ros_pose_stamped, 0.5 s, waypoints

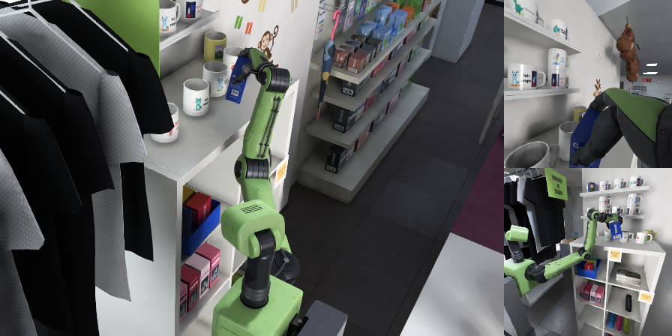R 471 -582 1670, 73 -15 -67, 28 -82 49, 75, tips 15 1 125, 20 91 125, 4 89 125, -13 87 122. Camera -351 883 2550, 36 -71 -60, -86 -51 9
pose: {position: {x: 0.4708, y: -0.5818, z: 1.6695}, orientation: {x: 0.883, y: 0.236, z: 0.362, w: 0.183}}
gripper: {position: 0.0745}
thumb: {thumb_x: 0.0154, thumb_y: 0.0007, thumb_z: 0.1247}
index: {index_x: 0.0204, index_y: 0.0912, index_z: 0.1251}
middle: {middle_x: 0.0038, middle_y: 0.0892, middle_z: 0.1250}
ring: {ring_x: -0.0126, ring_y: 0.0867, ring_z: 0.1215}

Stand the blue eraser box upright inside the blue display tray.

pose: {position: {x: 0.4673, y: -0.5774, z: 1.6958}, orientation: {x: 0.799, y: 0.165, z: 0.459, w: 0.351}}
gripper: {position: 0.0598}
thumb: {thumb_x: 0.0166, thumb_y: 0.0320, thumb_z: 0.1227}
index: {index_x: 0.0200, index_y: 0.0700, index_z: 0.1243}
middle: {middle_x: 0.0040, middle_y: 0.0832, middle_z: 0.1244}
ring: {ring_x: -0.0123, ring_y: 0.0835, ring_z: 0.1214}
